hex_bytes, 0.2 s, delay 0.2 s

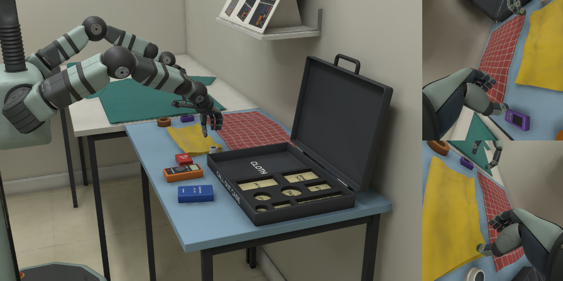R -20 618 1654, 3 100 5, 45 -6 89, 48, tips 13 9 104, 18 70 106, 3 70 105, -10 70 102. L -84 604 1909, 5 100 5, -97 3 26, 49, tips 12 -9 104, 18 -70 105, 3 -70 105, -11 -70 102. Base. Camera 1484, -1 37 93, 100 2 0

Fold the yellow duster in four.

8557BC7F88008126326548008008008008008008008008008008008007A08897D77D87D7992660800800800800800800800800800800800800800800800
